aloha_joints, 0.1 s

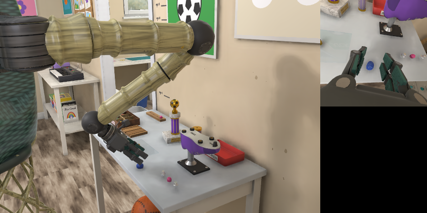R joints 92 34 32 138 32 100 167, 470 -285 821, 51 -50 -70, -71 -70 -1, 48. Torso joints 750. Base. Camera -407 -877 1344, 84 46 -29, 48 -88 -3
[1.608, 0.585, 0.566, 2.409, 0.554, 1.741, 2.918, 0.43, 0.750, 0.000, 0.000, 0.000]

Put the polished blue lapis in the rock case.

[1.571, 0.612, 0.581, 2.383, 0.517, 1.738, 2.889, 0.43, 0.748, 0.000, 0.000, 0.000]
